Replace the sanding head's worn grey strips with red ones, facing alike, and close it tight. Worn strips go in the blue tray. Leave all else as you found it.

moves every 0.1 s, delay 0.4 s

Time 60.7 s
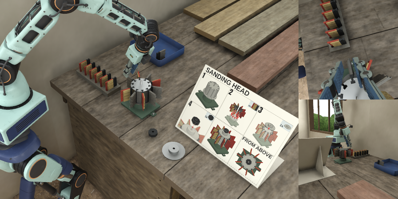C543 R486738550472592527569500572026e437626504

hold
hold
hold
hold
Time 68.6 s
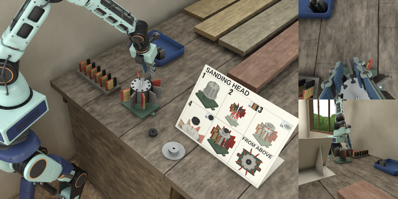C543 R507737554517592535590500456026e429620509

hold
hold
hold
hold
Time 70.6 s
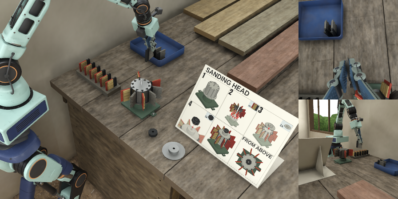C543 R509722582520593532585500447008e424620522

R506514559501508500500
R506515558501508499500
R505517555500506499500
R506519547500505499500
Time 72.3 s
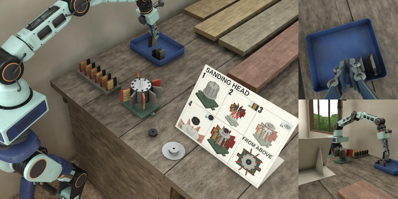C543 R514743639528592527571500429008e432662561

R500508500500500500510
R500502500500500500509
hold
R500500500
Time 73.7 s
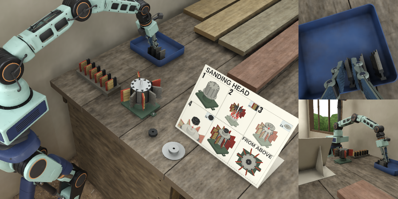C543 R514758639528592527570500429017e434668562

R501466474500507500500
R501472460500511500500e484456488
R501482449499513500500
R501490444499514500500
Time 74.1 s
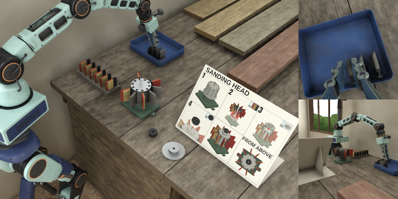C543 R514751638528592527570500429017e433664561

R501492443499514501500
R502493442499515501500
R502493443499515500500
R501493443498515500500
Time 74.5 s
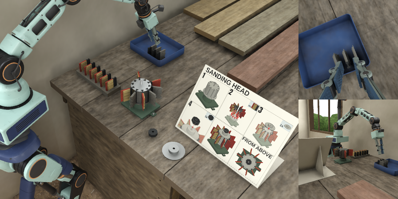C543 R514739622532592524559500419026e427646556

R501493443498515500500
R502493443499515501500
R502493444499514501500
R503493444499514500500
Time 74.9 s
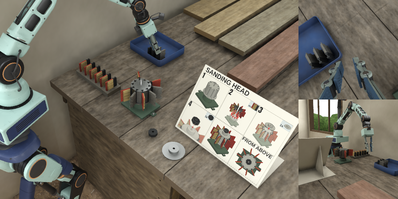C543 R515736597536592517540501408026e422633548

R502493443499515500500
R502493442499515500500
R502494444499514500500
R502501450499513501500
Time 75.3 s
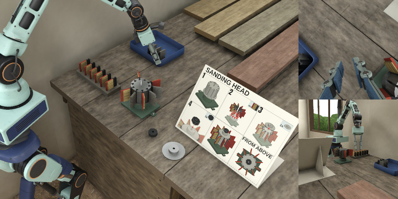C543 R516733572538592508519501402026e418625541

R501507458499511501500
R500513475499507500500
R500514490499503500500
R500509498
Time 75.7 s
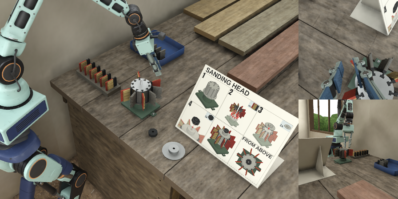C543 R517730548540592500498501400026e416621535

R500503500
hold
hold
R501506501
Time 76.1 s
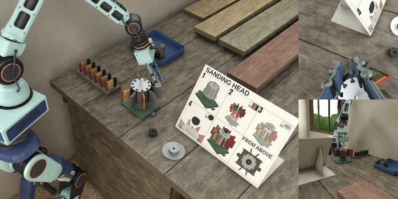C543 R517734536539592495487500401026e419621534

R501513502500501500500
R501519502
R500520501500500500474
R499514499500500500500
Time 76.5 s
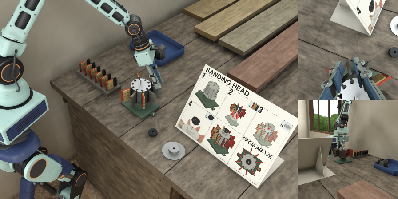C543 R517735535539592495487500401026e419622534

R500508500
hold
R500501500
hold
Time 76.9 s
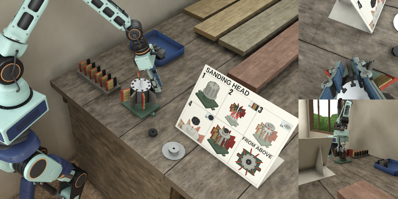C543 R517742536538592494486500401024e422625536

hold
R500493500
R500484500
R500473501
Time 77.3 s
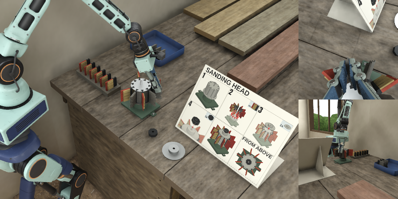C543 R517744536539592494486500401008e423625536

R500466501
R501463500
R501462502500499500500
R500465514500497500500e485492499
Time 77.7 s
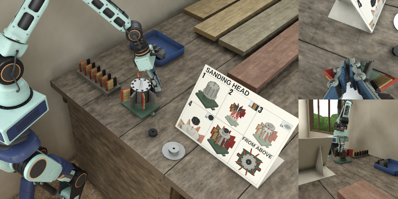C543 R517741536538592494486500401008e421624536

R498471528500494500500
R497486545500490500500
R496499554500486500500
R496508559500485500500
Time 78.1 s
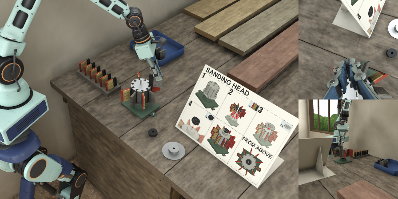C543 R517726536539592495487500401008e415619533

R495510560500485500500
R495510560501486500500
R495510560501485500500
R495511560501485500500
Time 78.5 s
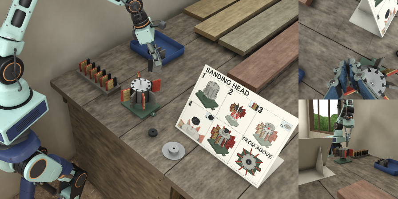C543 R516718553539592500501500400008e412619535

R496511559501485500500
R496510559502485500500
R495510559502486500500
R496510559501486499500
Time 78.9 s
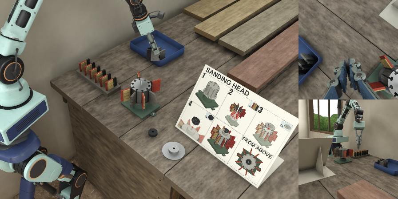C543 R514722579538592508522499402008e414624543

R496510559501485499500
R496510559501485500500
R496511557501486500500
R497514553502487500500
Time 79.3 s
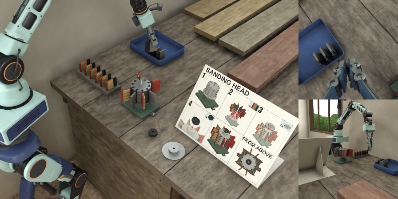C543 R512727605534592516543500410008e418633550

R498517546502488500500
R499517529502492499500
R500515514
R500507505501499500500
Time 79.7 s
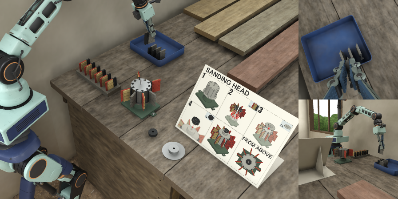C543 R510731630530593522561499421008e424648559

hold
R500500499
hold
hold
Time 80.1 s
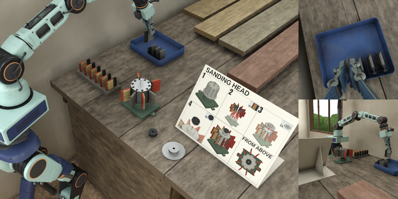C543 R508738644528592527570500429008e429662563

R500508500
R499517499
R499528499
R499533500
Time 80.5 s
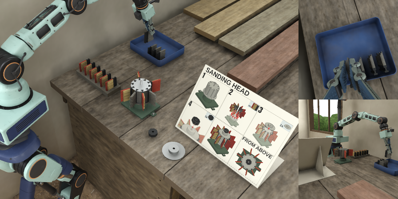C543 R509739645527592527570500429008e429662563

R500533500
R500528500
R500517500500501500500
R500508500499501500510
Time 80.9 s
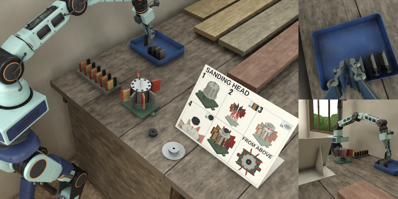C543 R508746644527592527570500429008e429664564

R500501500500500500509
hold
R500499499
hold
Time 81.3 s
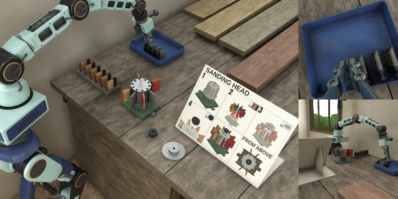C543 R508758645527592527570500429008e430670565

hold
hold
hold
hold
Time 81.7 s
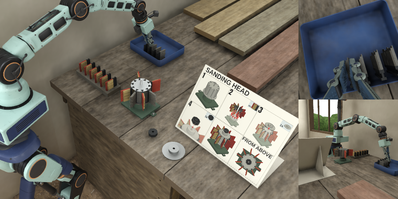C543 R508758644527592527570500429009e430670565

R500496500
R500491500
R500483500
R500475498499501500509
R500468488499505500500
R501465474500510500500
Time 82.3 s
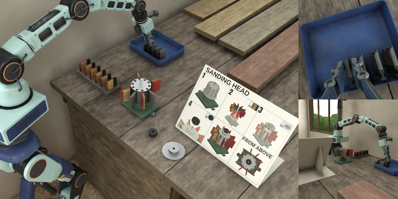C543 R508757644527592527570500429017e430670565

R501471458500515500500e480453490
R501482448499519500500
R501490444499522500500
R502492441499522500500
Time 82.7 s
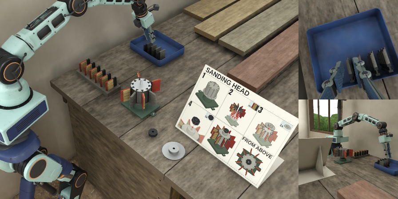C543 R508747643528592526568500426026e429663564

R503493440498522500500
R502493441498523501500
R502494441498523501500
R502493441498522500500
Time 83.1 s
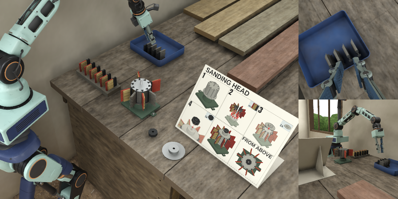C543 R509738622535592518546501411026e420644559

R502493441499522500500
R502493441499523500500
R503493441498523500500
R502494443498522500500
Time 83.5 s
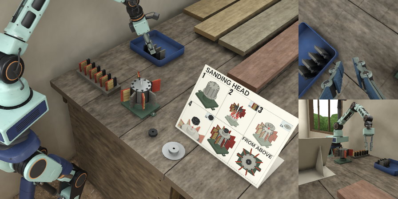C543 R510735596538592506514501401026e414634555

R502493442499522500500
R502493441499522500500
R502493441499522500500
R502496443499522501500
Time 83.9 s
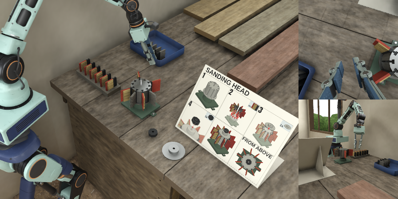C543 R511732570538592493481501402026e410629552

R502502449499520501500
R501510457499517500500e511510504
R500515473499510500500
R500515490499504500500
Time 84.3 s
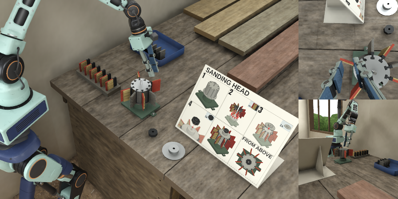C543 R512729544534592481450501413026e410627549

R500510498
hold
hold
hold
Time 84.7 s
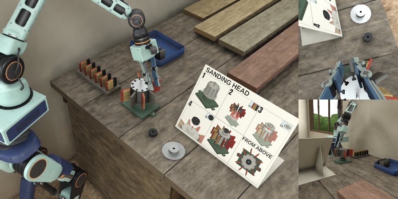C543 R512732527528592474431500428026e415629549

R500507500
R500514500
R500520500
R500520500500500500474
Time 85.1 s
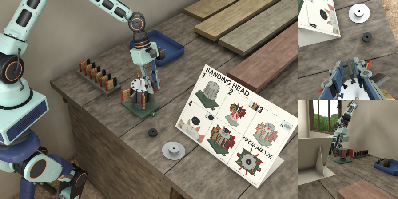C543 R512734526528592473430500428026e416631550

R500514500
R499508500
R500503500
hold
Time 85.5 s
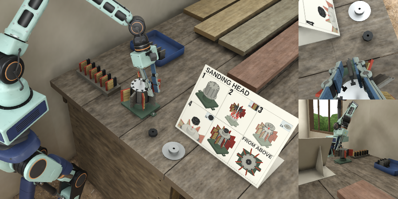C543 R512740526528592473430500428026e418633551

hold
R500494500
R500485500
R500472500
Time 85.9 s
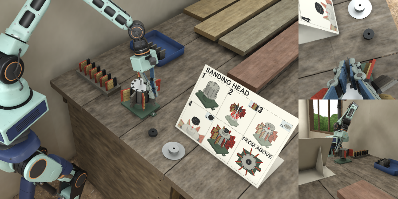C543 R513743526528592473430500428008e419635552

R500465500
R501462501
R501463503500499500500
R500462514500495500500
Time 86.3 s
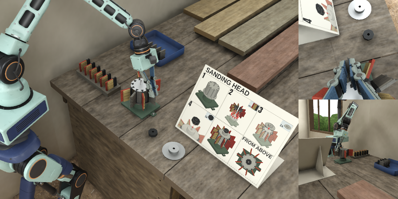C543 R513741526528592473430500428008e418633551

R498465527500490500500
R497479543499485500500
R497494556499480500500
R496504561500478499500
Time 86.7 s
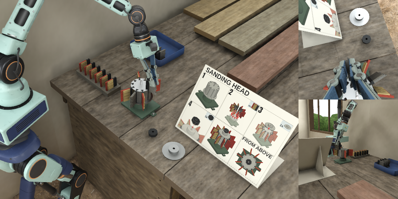C543 R512725527528592473431500428008e413627548

R495508561501478499500
R495509560501479500500
R496511562501478500500
R496511561501478500500
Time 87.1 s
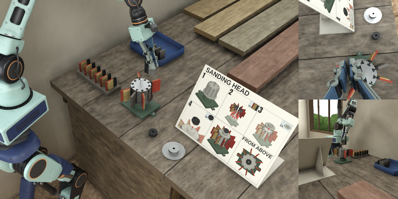C543 R511716544533592479448499415008e406624547

R495510559501478500500
R495510561501477500500
R496510560501478499500
R496510560502479499500
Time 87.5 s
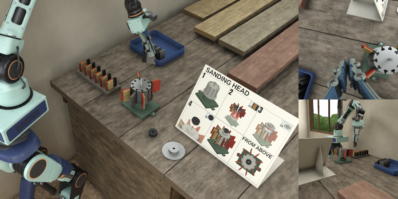C543 R509719570539592491478499402008e405625550

R495510561502478500500
R495510560501478500500
R496510560502478499500
R496510560502478499500
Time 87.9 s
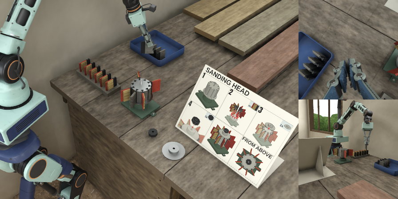C543 R507724596540592503511499401008e408630554

R496510559502478500500
R497514554502480500500
R498518546502483500500
R499518529502489500500
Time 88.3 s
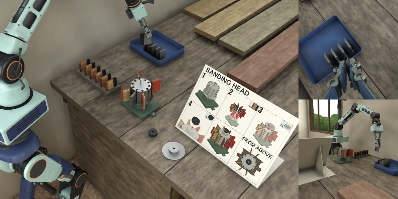C543 R505728623537591516542499409008e414639559

R500516513501495500500
R501509504
R500503501
hold
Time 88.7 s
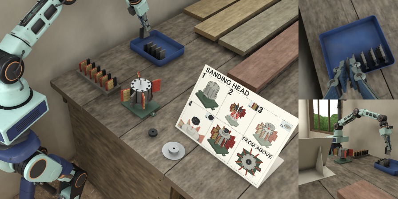C543 R502734647531591527567499425008e422655565

hold
hold
hold
R500508499
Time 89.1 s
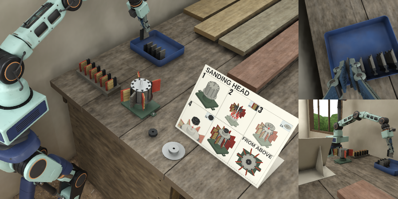C543 R502738650529591529570500429008e424660566

R500517499
R500528499
R500534500
R500534500
R500528500
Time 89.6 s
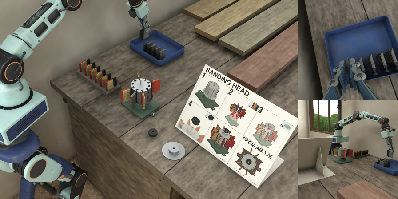C543 R502739650530591529570500429008e424660566

R499517499
R500508499500500500510
R500502500500500500509
R500500500
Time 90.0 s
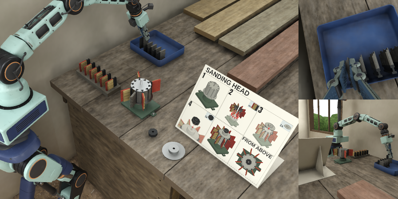C543 R502752650529591529570500429008e425666568

hold
R500499500
hold
hold
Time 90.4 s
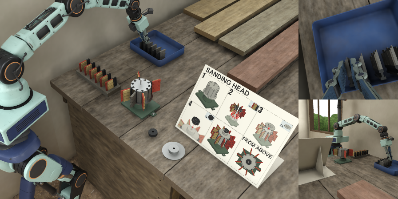C543 R502757650529591529570500429017e426668568

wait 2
R500496500
R500491500
R500482500
R500475499500501500509
R499467489499507500500e487476499
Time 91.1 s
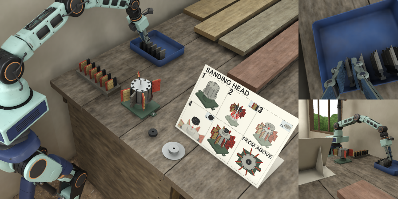C543 R502757650529591529570500429017e426668568

R497464476499516500500e478465499
R496471461499525500500e471461498
R496483448498532501500e468468499
R496490442498536501500
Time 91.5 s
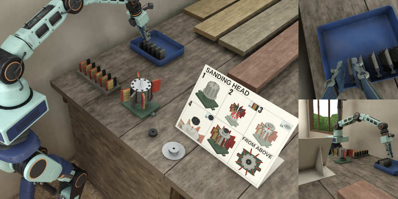C543 R502749649530591528569500427022e425664567

R495493440498538500500
R495494440498538500500
R495494441498538500500
R496494441498538501500
